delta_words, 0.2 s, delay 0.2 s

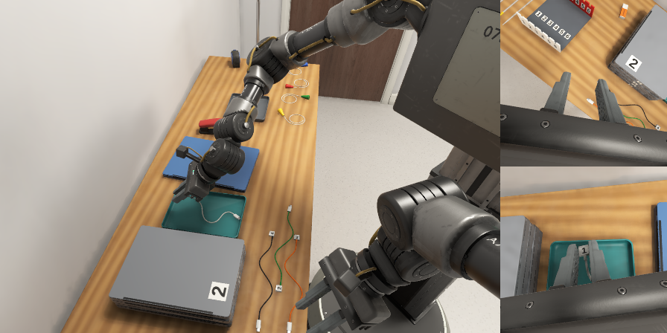R -206 720 586, -69 72 -1, -1 0 100, 16. L 97 568 201, -62 76 -19, -29 0 96, 36. Camera 794, 0 72 70, 100 0 0

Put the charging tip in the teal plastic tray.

R right 2 down 48 tipaway 0 close 16 L right 0
